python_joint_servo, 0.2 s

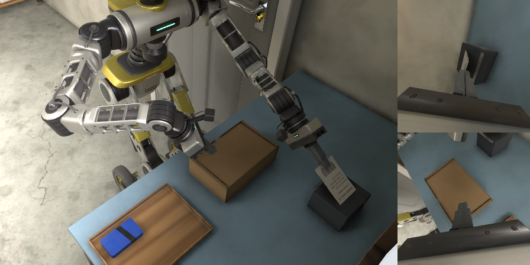R joints 77 48 -63 91 -80 73 -29, 532 -154 150, 23 57 -79, 93 -37 0, 0. L joints 65 -2 -37 52 0 -58 -53, 750 71 128, 87 2 -50, -50 -1 -87, 0. Torso joints 296. Base. Camera 979 -585 889, -51 44 -74, 63 77 2
right.servo_j([1.350, 0.845, -1.104, 1.588, -1.404, 1.279, -0.503])
right.gripper.move(0.000)
left.servo_j([1.129, -0.033, -0.640, 0.909, 0.001, -1.006, -0.919])
left.gripper.move(0.000)
torso.move(0.296)
base.move(0.000, 0.000, 0.000)

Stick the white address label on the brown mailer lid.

left.servo_j([1.179, -0.036, -0.624, 0.929, 0.030, -1.069, -0.950])
